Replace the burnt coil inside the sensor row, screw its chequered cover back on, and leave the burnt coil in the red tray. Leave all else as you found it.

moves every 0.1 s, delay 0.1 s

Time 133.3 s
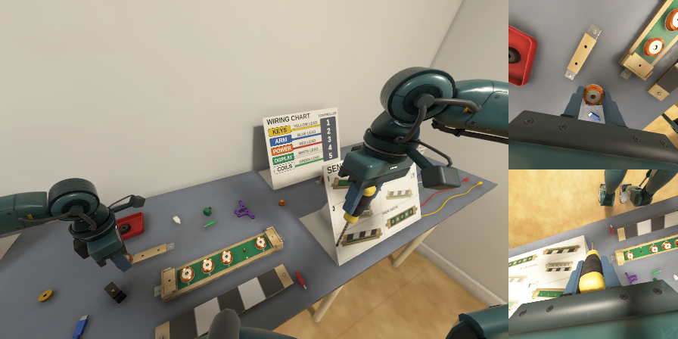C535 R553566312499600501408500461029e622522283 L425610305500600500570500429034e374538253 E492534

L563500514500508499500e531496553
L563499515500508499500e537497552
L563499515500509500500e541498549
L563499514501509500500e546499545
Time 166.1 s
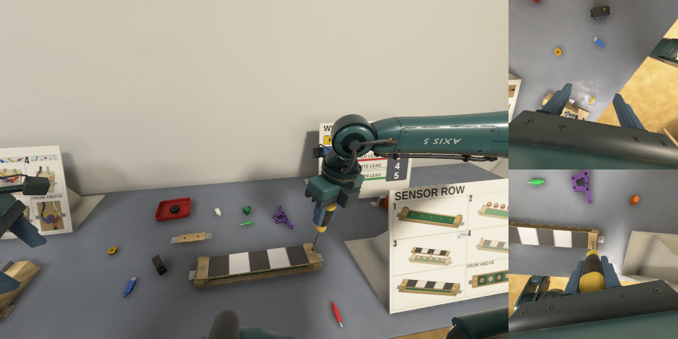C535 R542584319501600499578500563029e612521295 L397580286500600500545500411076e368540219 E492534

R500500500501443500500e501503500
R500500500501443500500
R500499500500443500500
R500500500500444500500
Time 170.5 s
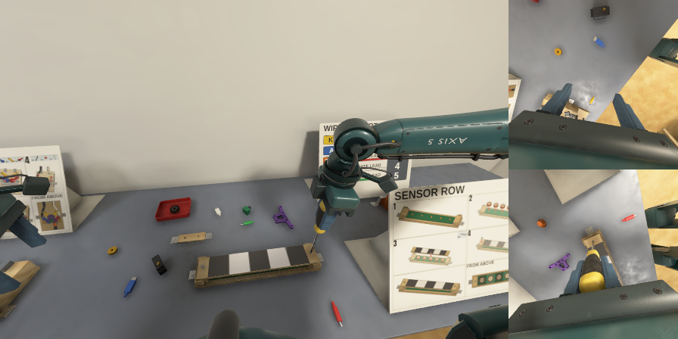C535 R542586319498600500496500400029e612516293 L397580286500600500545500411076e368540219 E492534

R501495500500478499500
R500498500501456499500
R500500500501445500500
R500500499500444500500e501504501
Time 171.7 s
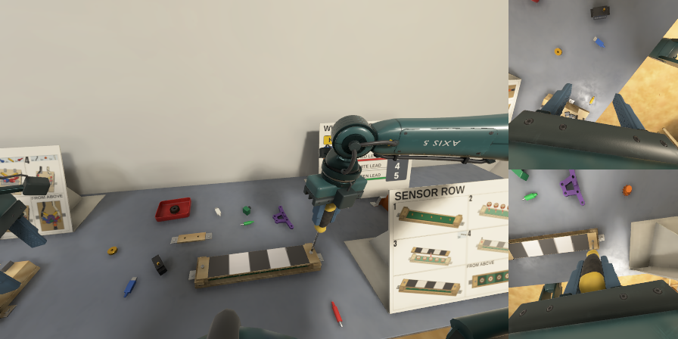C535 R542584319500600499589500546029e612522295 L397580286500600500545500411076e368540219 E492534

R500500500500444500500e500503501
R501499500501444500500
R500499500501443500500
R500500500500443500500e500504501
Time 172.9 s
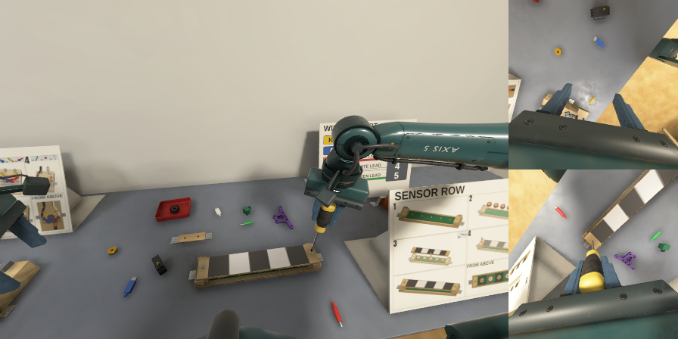C535 R542585319500600502402499521029e614527295 L397580286500600500545500411076e368540219 E492534

R500504500500488500500
R500507500
R500505500500507500500
R500502500500517500500
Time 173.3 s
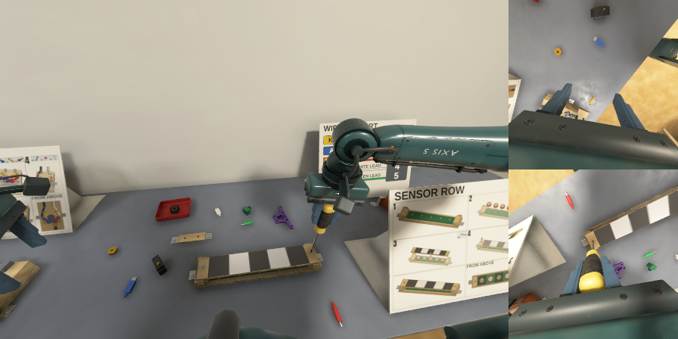C535 R542586320499600502400499506029e614528295 L397580286500600500545500411076e368540219 E492534

R500502500500533500500
R500502500500548500500e498497501
R501502500500556500500
R501502500500558500500e498494500
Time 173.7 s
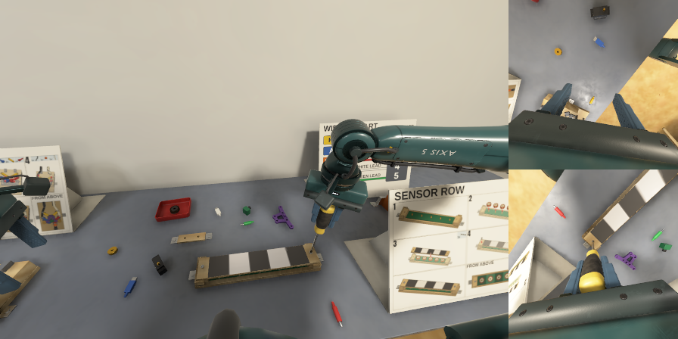C535 R542586319501600502417499556029e613527296 L397580286500600500545500411076e368540219 E492534

R501502500500558500500
R500502500500558500500
R500502500500558500500e499496500
R500502500500558500500
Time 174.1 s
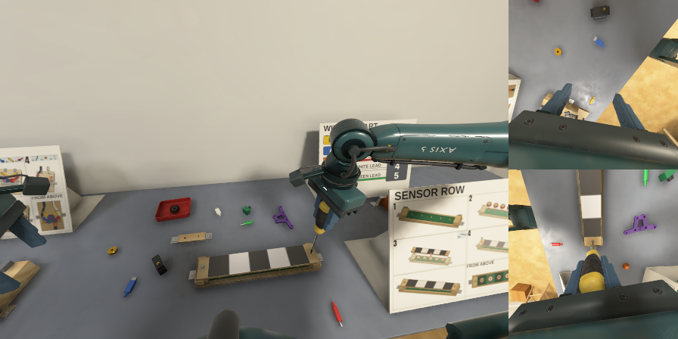C535 R542586319501600501476499597029e613525296 L397580286500600500545500411076e368540219 E492534

R501502500500557500500
R501502500500557500500e500496499
R501502500500558500500
R500502500500558500500
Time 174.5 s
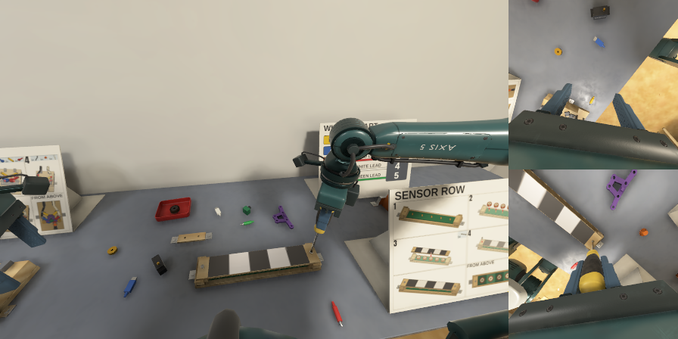C535 R542586319501600499555500584029e613524295 L397580286500600500545500411076e368540219 E492534

R500502500500558500500e498495499
R500502501500558500500
R500502501500558500500
R500502501500558500500e499496499
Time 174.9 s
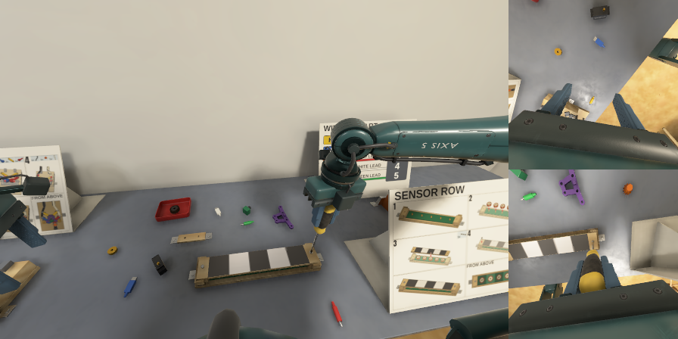C535 R542586319499600498600501505029e613522295 L397580286500600500545500411076e368540219 E492534

R500502500500558500500
R500502500500558499500
R500502501500558500500e499495498
R501502501500558500500
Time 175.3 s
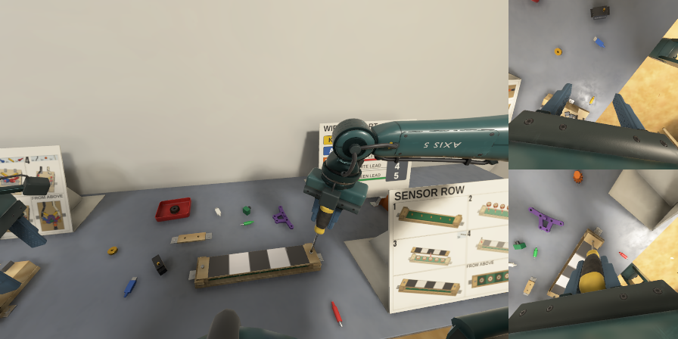C535 R542586319498600499571500429029e613520294 L397580286500600500545500411076e368540219 E492534

R501502500500558500500
R501502500500554499500e498494499
R500502501500534499500
R500502501500513499500
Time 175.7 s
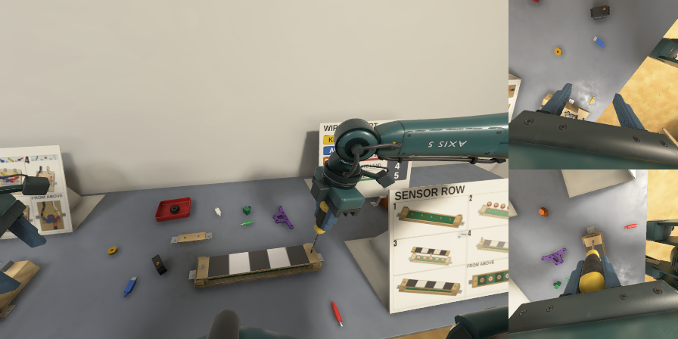C535 R542586319497600500501500400029e612518293 L397580286500600500545500411076e368540219 E492534

hold
R501502500500501500500
hold
R501499500
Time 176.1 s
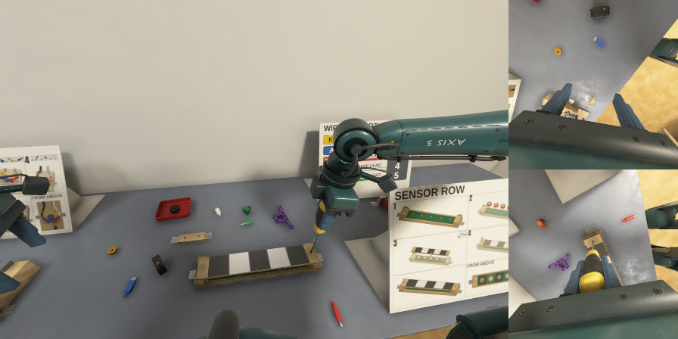C535 R542586319498600500496500400029e612518293 L397580286500600500545500411076e368540219 E492534

R501496500500497500500
R501495500500478499500
R500497500500456499500
R499499500500445500500e500503502
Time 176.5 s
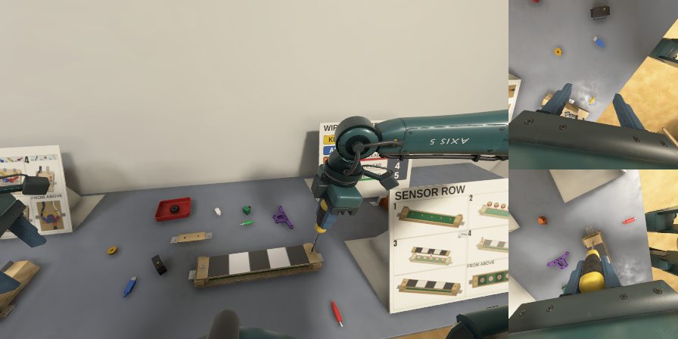C535 R542584319498600500509500400029e612518293 L397580286500600500545500411076e368540219 E492534

R500500500500444500500
R500500500501444500500
R500500500501443500500
R500500500500443500500e500503502
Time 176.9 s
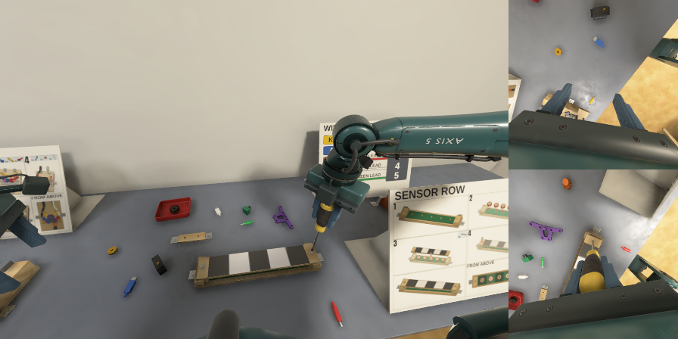C535 R542584319499600499584500446029e613521294 L397580286500600500545500411076e368540219 E492534

R500500500500443500500
R500500500500443500500
R501500500501444500500e500503501
R501500500501444500500
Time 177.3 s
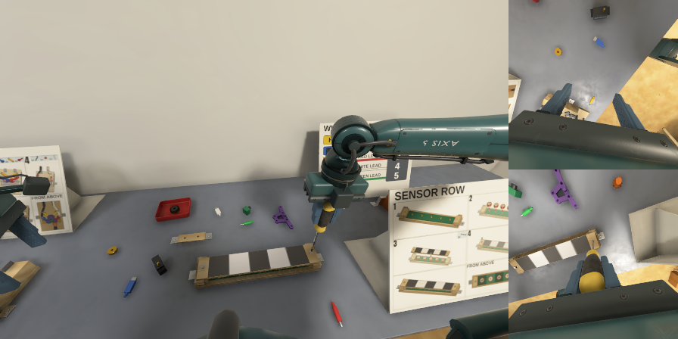C535 R542585319500600498599500517029e612522295 L397580286500600500545500411076e368540219 E492534

R500499500500443500500
R500500500500443500500
R500500500500443500500e500502500
R500500500500443500500
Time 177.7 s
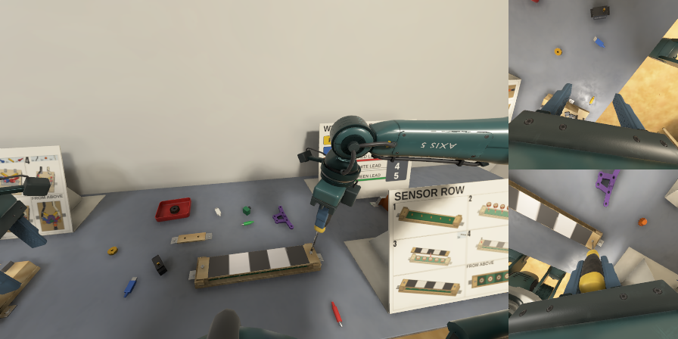C535 R542585319501600500545500589029e613524295 L397580286500600500545500411076e368541219 E492534

R500499500500443500500
R500500500501443500500e501503500
R500500500500444500500
R500500500500443500500
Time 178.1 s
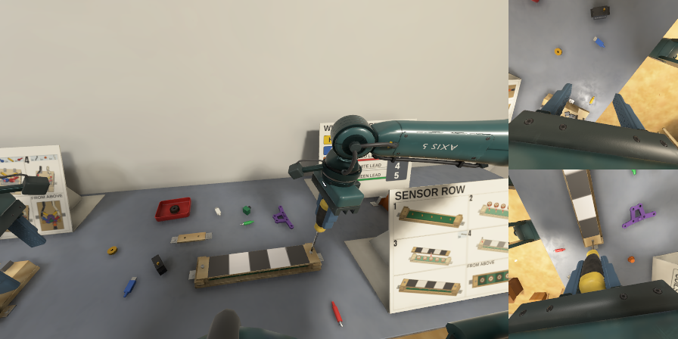C535 R542585319501600501464499593029e613526295 L397580286500600500545500411076e368540219 E492534

R500500501500443500500
R500500500501443500500e501503499
R499500500501446500500
R499500500500459500500
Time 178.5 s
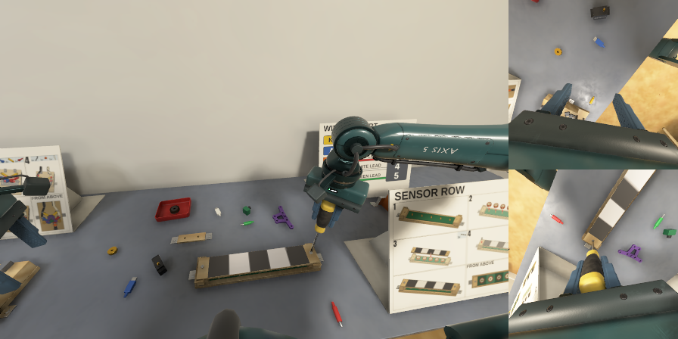C535 R542585319500600502407499537029e614528295 L397580286500600500545500411076e368540219 E492534

R500500500500475499500
R500503500500488500500
R500506499500497500500
R500505500500507500500
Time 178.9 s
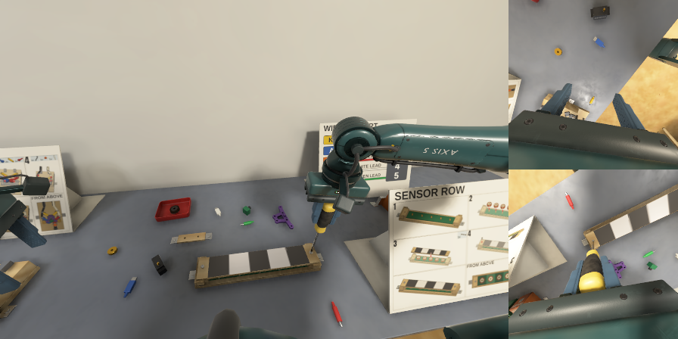C535 R542586319499600502400499504029e614529295 L397580286500600500545500411076e368540219 E492534

R500503500500516500500e499497500
R500503500499533500500
R501503500500548500500
R501503500500556500500e500497500
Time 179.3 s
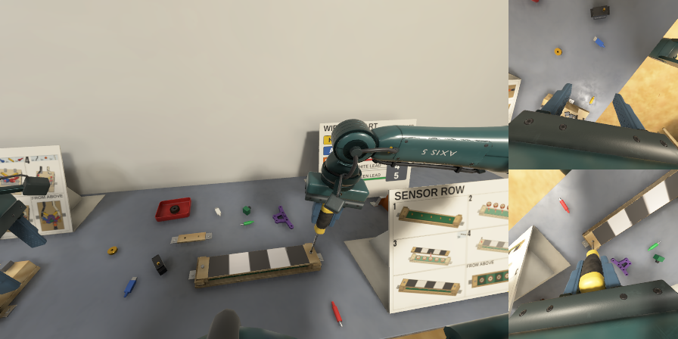C535 R542586320500600502404499529029e614528296 L397580286500600500545500411076e368540219 E492534

R501503500500558500500
R500503500500558500500
R500503500500557500500e498496501
R501503500500557500500
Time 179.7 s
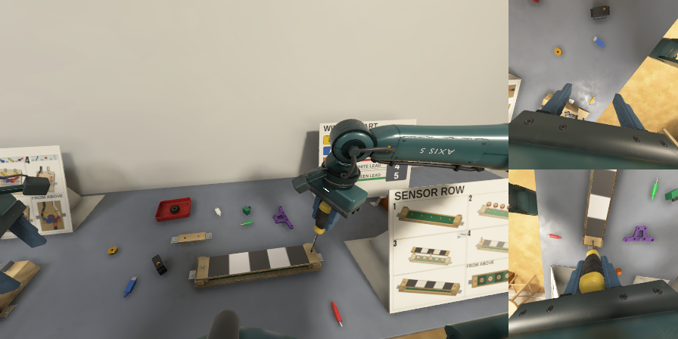C535 R542586319502600501465499594029e613526296 L397580286500600500545500411076e368540219 E492534

R501503500500558501500
R501503500500558500500e500496499
R500503500500558500500
R500503500500558500500
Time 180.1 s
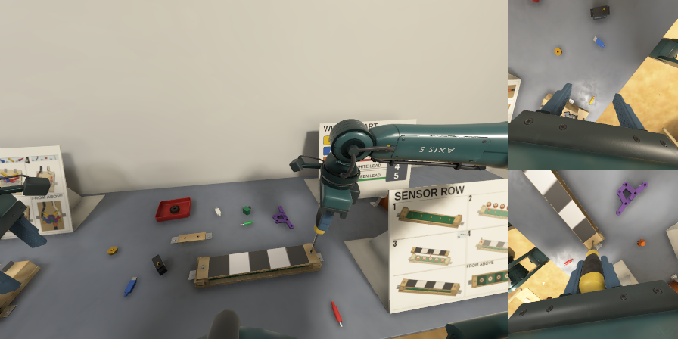C535 R542586319501600500536500593029e613525296 L397580286500600500545500411076e368540219 E492534

R500503501500558500500e499496499
R500503501500558500500
R500503500500558500500
R500503500500558500500e501496498
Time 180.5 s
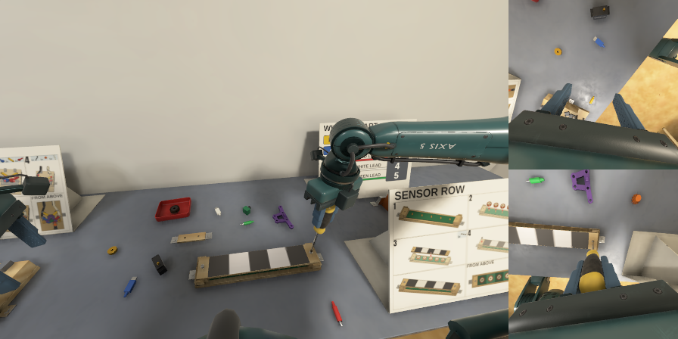C535 R542586319500600498597500526029e612523295 L397580286500600500545500411076e368540219 E492534

R501503501500558500500
R500503501500558500500
R500503501500558500500e500496498
R501503500500558500500
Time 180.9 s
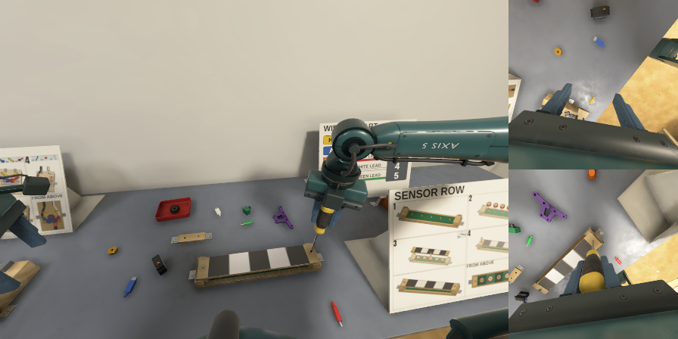C535 R542586319498600498584500446029e613521294 L397580286500600500545500411076e368540219 E492534

R501503500500558500500
R500503501500558499500e500494499
R500503501499554499500
R501503501500534499500
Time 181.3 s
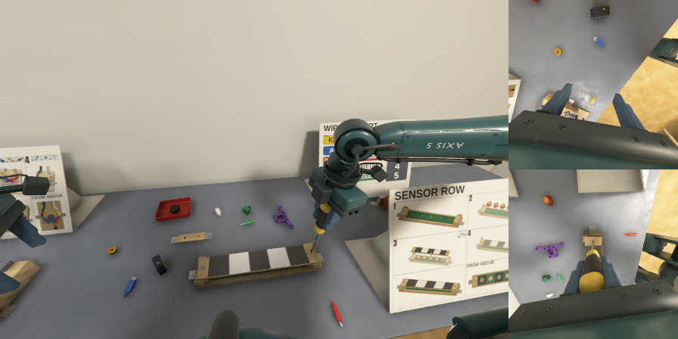C535 R542586319498600500517500401029e612519294 L397580286500600500545500411076e368540219 E492534

R501503500500514500500
hold
hold
R501499500
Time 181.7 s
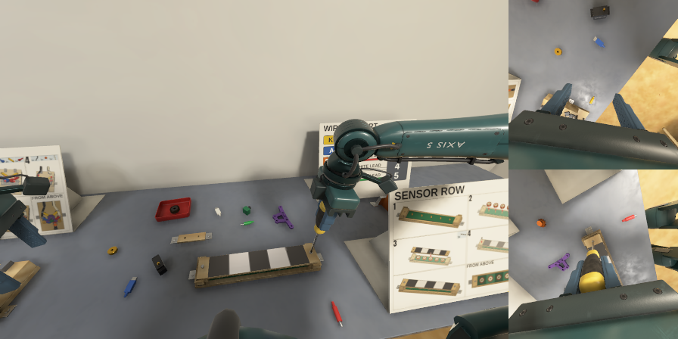C535 R542586319497600500496500400029e613519293 L397580286500600500545500411076e368540219 E492534

R501495500500496499500
R501495500500477499500
R500497500500456499500
R500499500500446500500e499503502
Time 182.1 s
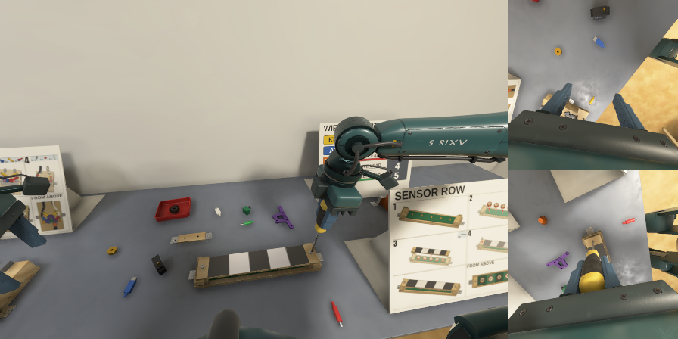C535 R542585319498600500510500400029e613519293 L397580286500600500545500411076e368540219 E492534

R500500500500444500500
R500500500501443500500
R500500500501443500500e500502501
R500500500500443500500
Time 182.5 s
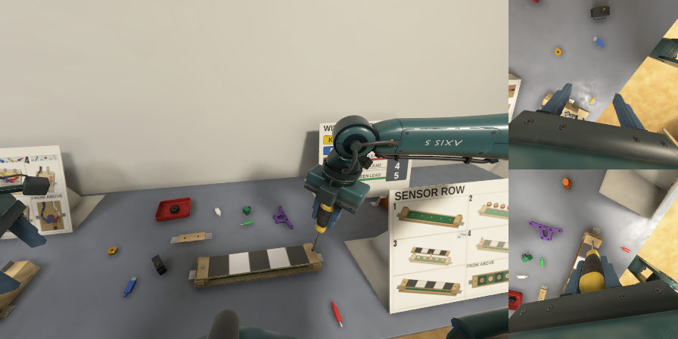C535 R542585319499600499579500439029e613521294 L397580286500600500545500411076e368540219 E492534

R500500500500444500500
R500500500500444500500
R500500500500443500500e499503502
R500500500500443500500
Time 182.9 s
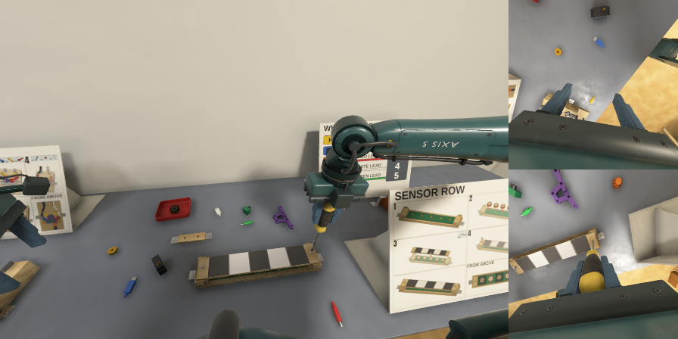C535 R542585319500600499599500517029e613523295 L397580286500600500545500411076e368540219 E492534

R500500500500443500500
R500500500500443500500e501503501
R500499500501443500500
R500500500501443500500
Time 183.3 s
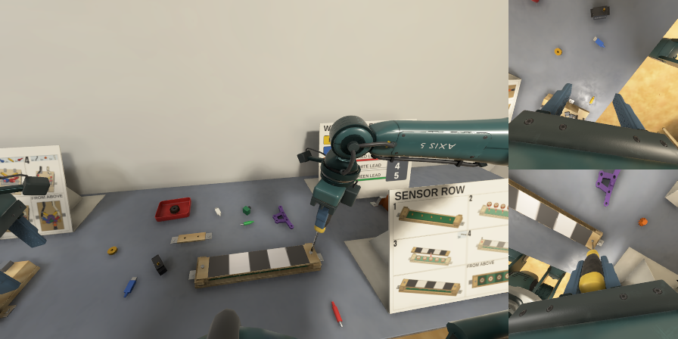C535 R542585319501600500545500590029e612525296 L397580286500600500545500411076e368540219 E492534

R500500500500444500500e500503500
R500500501500444500500
R500500500500443500500
R500500500500443500500
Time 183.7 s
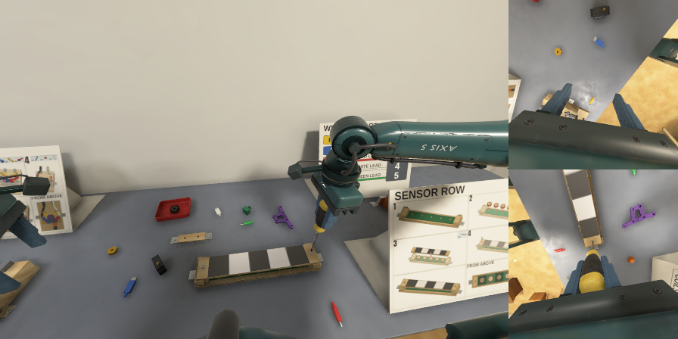C535 R542585319501600501474499597029e613526296 L397580286500600500545500411076e368540219 E492534

R500499500500443500500e501500499
R500500500500443499500
R500500500501446500500
R500500500500459500500
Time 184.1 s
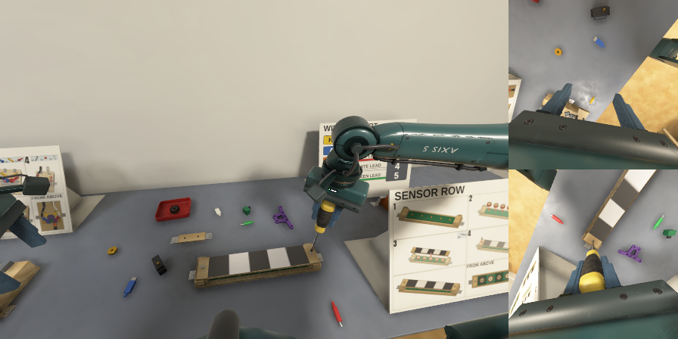C535 R542585319500600502407500536029e614528295 L397580286500600500545500411076e368540219 E492534

R500500500500475500500
R499503500500488500500
R500506500500499500500
R500505500500515500500
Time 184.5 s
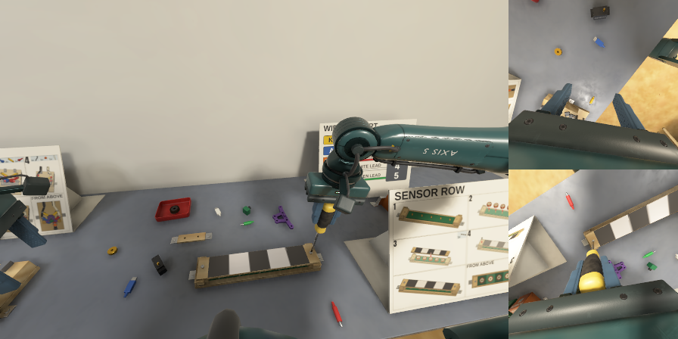C535 R542585319499600502400499504029e614529295 L397580286500600500545500411076e368540219 E492534

R500503500500531500500e500497500
R500502500500544500500
R500502500499553500500
R501502500500556500500e497496501
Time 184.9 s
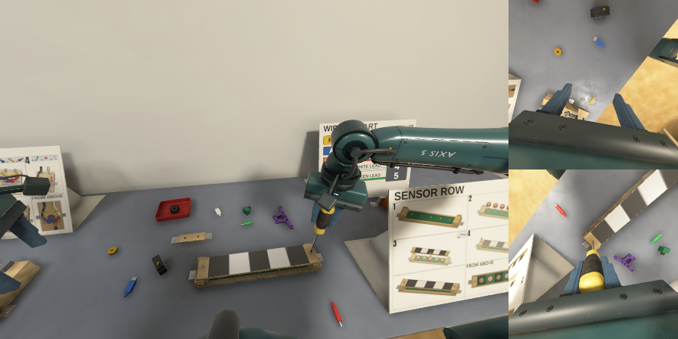C535 R542586320500600502414499551029e613528296 L397580286500600500545500411076e368540219 E492534

R501502500500557500500
R500502500500558500500
R500502500500558500500e499495500
R500502500500557500500
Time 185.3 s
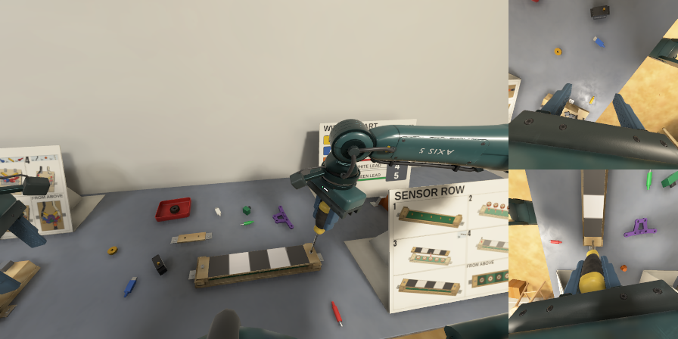C535 R542586319502600501480500598029e613526296 L397580286500600500545500411076e368540219 E492534

R500502500500557500500
R500502500500558500500
R501502500500558500500e499496499
R501502500500558500500
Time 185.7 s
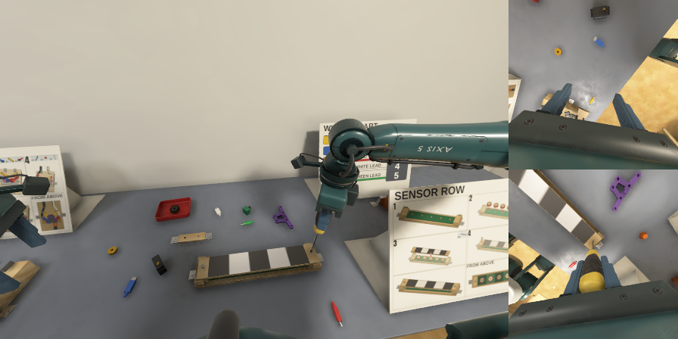C535 R542586319501600499558500581029e612525296 L397580286500600500545500411076e368540219 E492534

R500502500500558500500
R500502500500558500500e499496499
R500502500500554500500
R500502500500535500500
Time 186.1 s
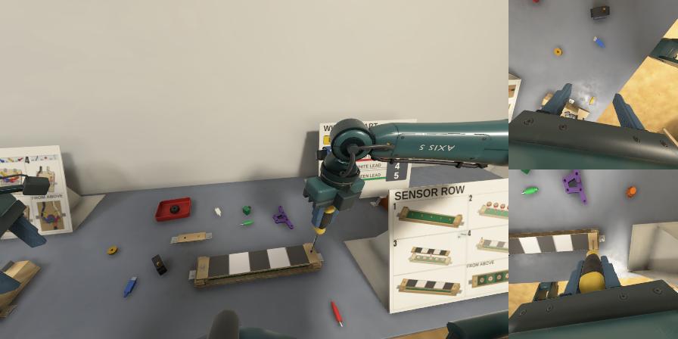C535 R542586319500600498598500522029e613524295 L397580286500600500545500411076e368540219 E492534

R501502501500515500500
hold
hold
R500501500501500499500
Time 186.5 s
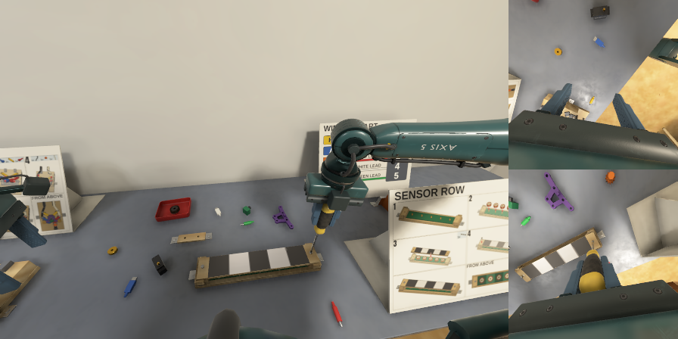C535 R542586319499600498600501493029e613524295 L397580286500600500545500411076e368540219 E492534

R500499500501498499500
R501489501
R499478501500497500500
R492477499500486500500
